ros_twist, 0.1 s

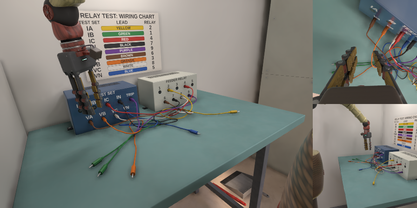R 703 183 136, 5 -12 -99, 45 -88 13, 42. Base. Camera 138 338 309, 76 -56 -32, -61 -79 -7

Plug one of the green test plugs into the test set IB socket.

twist: {linear: {x: -0.143, y: 0.057, z: -0.005}, angular: {x: 0.21, y: 0.26, z: 1.36}}
gripper: {position: 0.042}
cmd_vel: {linear: {x: 0.000, y: 0.000}, angular: {z: 0.00}}
